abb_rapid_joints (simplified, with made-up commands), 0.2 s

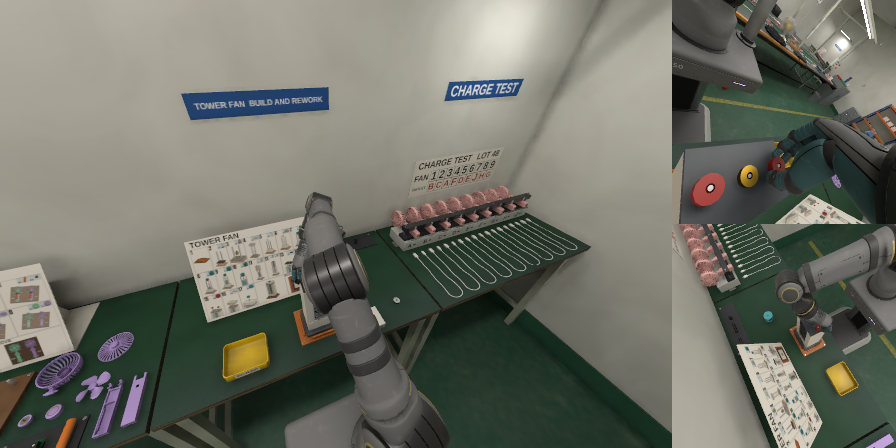R joints -22 36 -35 78 43 103 -144, 455 58 255, 0 0 -100, -62 79 0, 16, tips 12 23 104, 20 50 105, 5 54 106. Torso joints 569. Base. Camera 20 128 775, 75 -29 -60, -36 -93 0
MoveAbsJ [-21.7,36.3,-35.4,77.6,43.1,102.8,-143.7], v10, fine, tool0;
g_MoveTo 16.4;
Set_thumb [11.8,22.8,104.2];
Set_index [19.9,49.9,105.2];
Set_middle [5.3,53.6,105.9];
Set_torso [568.5];
Set_base [0.0,0.0,0.0];

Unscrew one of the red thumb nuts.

MoveAbsJ [-24.2,28.7,-38.9,89.2,49.5,90.6,-127.9], v300, fine, tool0;
g_MoveTo 20.4;
Set_thumb [11.8,19.8,104.2];
Set_index [19.9,51.9,105.3];
Set_middle [5.3,55.6,105.9];
Set_base [0.1,0.1,0.0];
